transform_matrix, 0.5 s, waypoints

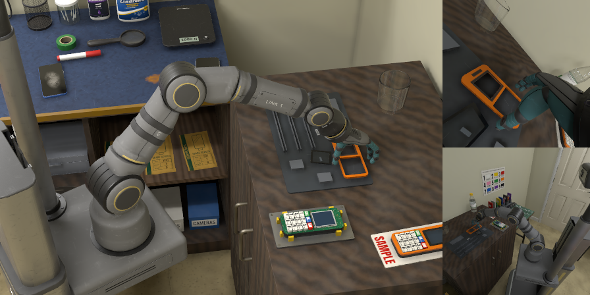R 611 -147 31, 0 0 -100, 91 -41 0, 76, tips 13 -4 104, 18 83 105, 4 85 105. Base. Camera -300 -1044 1305, 37 61 -70, 85 -53 -1
matrix: 0.410 0.912 0.000 0.611 0.912 -0.410 -0.004 -0.147 -0.004 0.002 -1.000 0.031; gripper: 0.076; thumb: 0.013 -0.004 0.104; index: 0.018 0.083 0.105; middle: 0.004 0.085 0.105
base: 0.000 0.000 0.000

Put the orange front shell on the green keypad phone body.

matrix: 0.410 0.912 0.001 0.612 0.912 -0.410 -0.004 -0.147 -0.003 0.002 -1.000 0.018; gripper: 0.067; thumb: 0.013 0.002 0.104; index: 0.018 0.078 0.105; middle: 0.004 0.079 0.105
